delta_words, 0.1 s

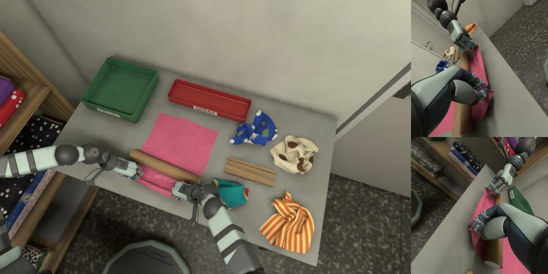R -99 914 166, -6 100 -6, -87 -2 50, 0, tips 13 40 102, 20 45 104, 3 46 105, -10 42 102. L -285 916 243, 3 100 -8, -99 4 10, 0, tips 13 -36 102, 18 -47 104, 3 -48 104, -11 -45 102. Base. Camera 957, -1 91 41, 100 1 0

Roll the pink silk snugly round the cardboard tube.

R right 4 up 9 away 11 tipnear 3 tipleft 1t504519489i496487494m501494497r500500500 L right 3 up 9 away 12 tipnear 3 tipleft 1 open 1t501498499i500504499m500501500r500501500 B500500500
